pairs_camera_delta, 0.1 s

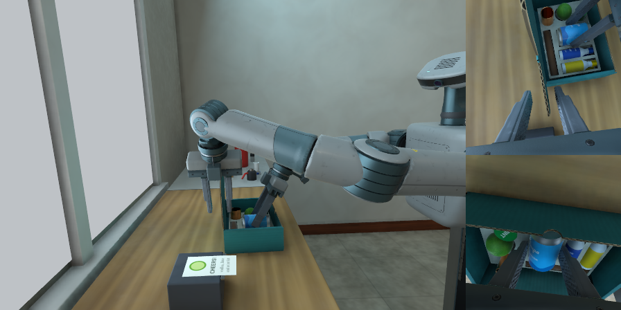R 75 215 932, -45 88 16, 1 18 -98, 55. L -36 139 750, 5 84 54, 100 -5 -2, 40. Base. Camera 1248, -5 -98 -18

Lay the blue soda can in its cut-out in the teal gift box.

R: position x=+0 y=+0 z=+0 grip=+12 | L: position x=+0 y=+0 z=+0 | base forward=+0 left=+0 turn_left=+0.0
